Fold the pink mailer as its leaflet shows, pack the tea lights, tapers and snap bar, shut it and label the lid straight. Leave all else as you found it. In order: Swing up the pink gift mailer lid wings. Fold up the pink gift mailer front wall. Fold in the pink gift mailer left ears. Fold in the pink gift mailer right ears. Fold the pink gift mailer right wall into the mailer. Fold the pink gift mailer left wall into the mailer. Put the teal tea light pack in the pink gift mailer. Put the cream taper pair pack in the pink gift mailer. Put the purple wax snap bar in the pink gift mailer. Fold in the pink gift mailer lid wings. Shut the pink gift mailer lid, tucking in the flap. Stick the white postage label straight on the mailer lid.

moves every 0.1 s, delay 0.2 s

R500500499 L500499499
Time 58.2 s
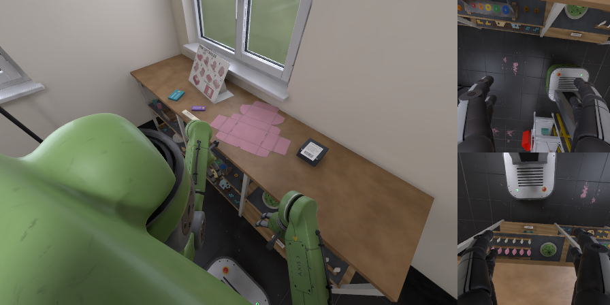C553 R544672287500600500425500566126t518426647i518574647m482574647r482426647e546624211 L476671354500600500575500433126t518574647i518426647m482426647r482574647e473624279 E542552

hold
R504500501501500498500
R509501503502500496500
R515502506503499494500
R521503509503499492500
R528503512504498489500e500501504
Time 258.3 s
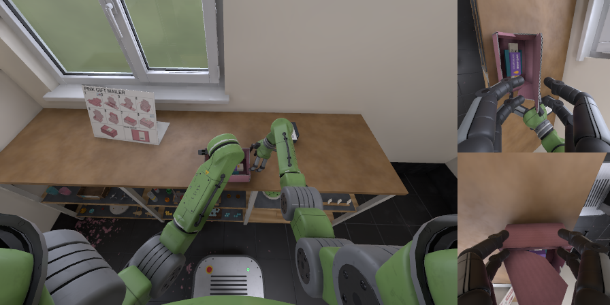C555 R532687368465594500499500400079t518452646i518548646m482549646r482449647e552624292 L500640351501579561500439579031t519523646i518476647m482477647r482524647e460623255 E500554

hold
Rr500505501
Rm500489502r500506501
Rr500507501 L499504503t500495500i500506500m500505500r500495500
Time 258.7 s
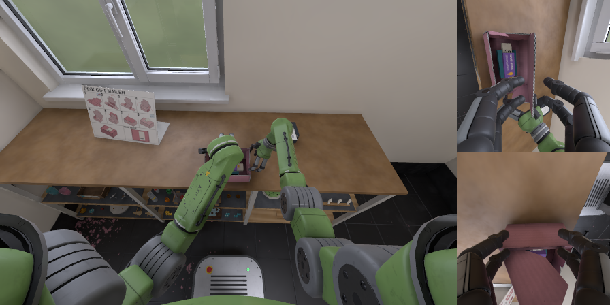C555 R532687368465594500499500400079t518452646i518548646m482549647r482449647e552624292 L499640353501577564500436577030t519523646i518477647m482477647r482524647e460624255 E500554

L499508506
L499511509t500495500i500506500m500505500r500495500
Rm500488501r500508500 L498512510499499500500t500495500i500506500m500505500r500495500
L498512510t500495500i500506500m500505500r500495500
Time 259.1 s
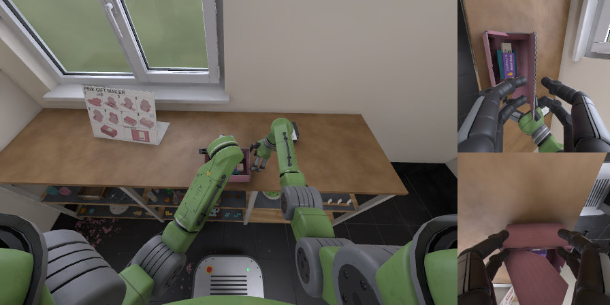C555 R532687368465594500499500400079t518452646i518548646m482549647r482449647e552624292 L500642354501577564501436577021t519519646i518482647m482481647r482520647e460624256 E500554

Rr500509500 L499512510t500495500i500506500m500505500r500495500
Rm500487502r500509501 L499510508t500495500i500506500m500505500r500495500
Rr500510501 Lt500495500i500506500m500505500r500495500
Rm500486502 Lt500495500i500506500m500506500r500495500
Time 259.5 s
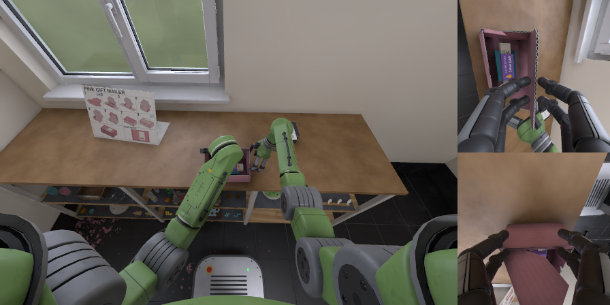C555 R532687368465594500499500400079t518452646i518548646m482550646r482450646e552624292 L499647358500577563500437577008t519513646i518488647m482487647r482514647e461625257 E500554

Rr500511501 Lt500495500i500505500m500506500r500495500
Lt500501500i500502499m500505500r500495500
Rm500485501 Lt500498499i500504498m500502499r500499499
Rr500512501 Lt500488494i500517491m500515492r500486493
Rm500484501 Lt500479489i500529483m500527483r500473484
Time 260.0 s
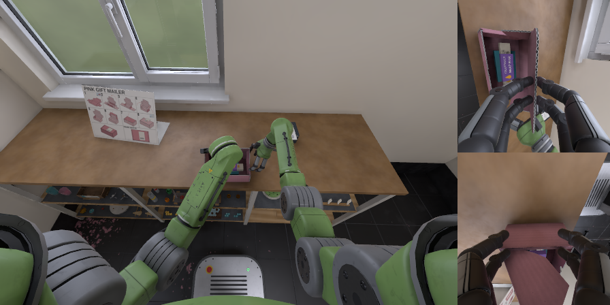C555 R532687368465594500499500400079t518452646i518548646m482550646r482450646e552624292 L499647358500577564500436577001t519510647i518492648m482492648r482509647e461625258 E500554

L499504497502500500500t500474484i500536475m500535476r500465477
Rr500513501 L500509490507500500500m500534477
Rm500483501 L499514483511500500500t500475485i500535476r500467478
L499517481513500499500m500533478
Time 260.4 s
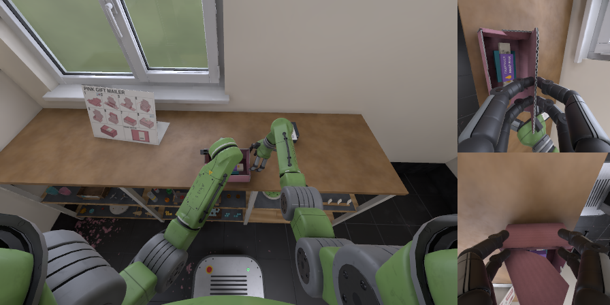C555 R532687368465594500499500400079t518452646i518548646m482550646r482450646e552624292 L499648357500576565500435576000t519507646i518495646m482495646r482507646e460626257 E500554

Rm500482501r500513501 L499519483516500500500
Rr500513501 L499521485519500500500
Rr500513501 L499523488522500500500
Rm500482502r500513501 L499525492525500500500
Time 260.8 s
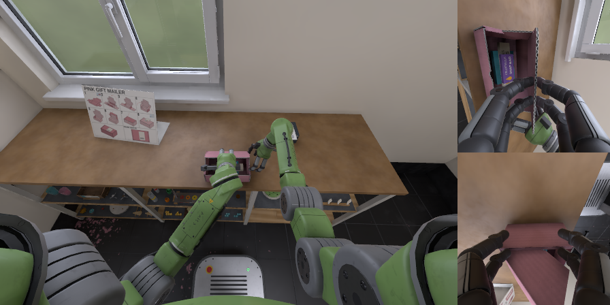C555 R532687368465594500499500400079t518452646i518548646m482550646r482451647e552624292 L499654351500561579500421561000t519507646i518495646m482495646r482507646e453631245 E500554

L499526497526500500500
L499527502527501500500
Rm500485501 L500525509527501500500
Rm500490501r500508500 L501524514527500500500
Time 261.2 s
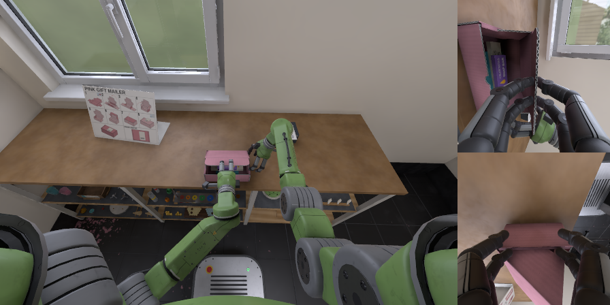C555 R532687369465594501499500400079t518452646i518548646m482545647r482454647e552624293 L499661348499530595500405530000t519507646i518495646m482495646r482507646e444637237 E500554

Rm500498501 L502520519527500500500
Rm500505502r500507500 L503518521527500500500
Rm500509502r500506500 L504513520521501499500
Rm500514502 L505507514
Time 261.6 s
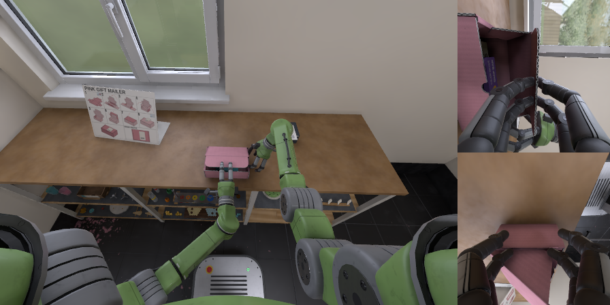C555 R532687369465594502498501400079t518452646i518548646m482530646r482456647e553624292 L499668351499492600500400492000t519508646i518495646m482495645r482508646e447644238 E500554

Rm500518502r500504501 L504504508502500500500i500535475m500533477
Rm500521502r500503501 L502502505500500500500
Rm500523502r500501501
Rm500526501r500499501
